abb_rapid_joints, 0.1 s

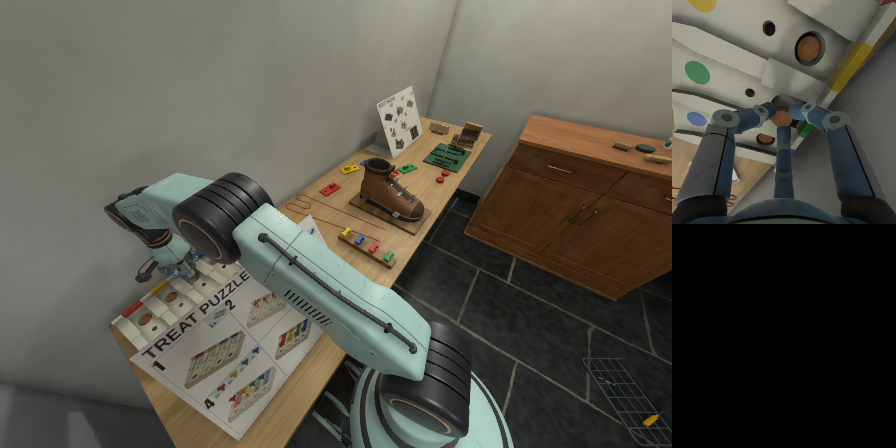R joints -12 46 60 -2 64 12, 609 135 75, 1 1 -100, 100 1 1, 19, tips 0 -18 146, 13 8 146, -17 10 147. Torso joints 217. Base. Camera 25 147 666, 43 -55 -72, -79 -62 0
MoveAbsJ [-12.1,45.5,60.4,-2.1,63.9,12.2], vmax, fine, tool0;
g_MoveTo 19.1;
Set_thumb [0.0,-18.4,146.5];
Set_index [12.5,7.7,146.1];
Set_middle [-17.0,9.6,146.8];
Set_torso [217.5];
Set_base [0.0,0.0,0.0];

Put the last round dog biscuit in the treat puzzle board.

MoveAbsJ [-12.0,46.1,60.8,-1.9,62.9,12.1], vmax, fine, tool0;
g_MoveTo 4.3;
Set_thumb [0.0,-7.6,141.6];
Set_index [1.8,1.8,140.2];
Set_middle [-4.0,0.6,139.8];
Set_base [0.0,-0.1,0.0];
